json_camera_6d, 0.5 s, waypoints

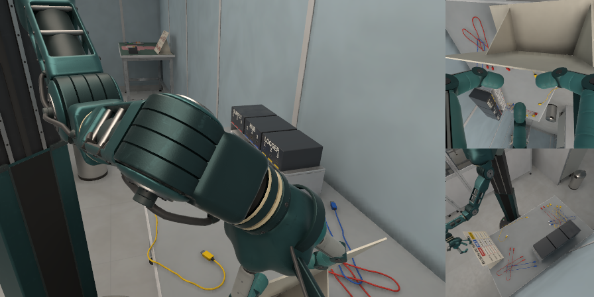R 67 144 387, 15 62 77, -98 -2 20, 48, tips 0 -32 136, 28 16 136, -28 16 137. Base. Camera 596, 3 -90 -42
{"arm": {"position": [0.067, 0.144, 0.387], "rotation": [-0.139, 0.785, -0.604, -0.979, -0.016, 0.204], "gripper": 0.048, "thumb": [0.000, -0.032, 0.136], "index": [0.028, 0.016, 0.136], "middle": [-0.028, 0.016, 0.137]}, "base": [0.000, 0.000, 0.000]}

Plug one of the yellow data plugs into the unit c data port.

{"arm": {"position": [0.068, 0.143, 0.389], "rotation": [-0.139, 0.785, -0.604, -0.979, -0.016, 0.204], "gripper": 0.047, "thumb": [0.000, -0.033, 0.136], "index": [0.028, 0.016, 0.136], "middle": [-0.027, 0.016, 0.137]}, "base": [0.024, 0.001, 0.123]}
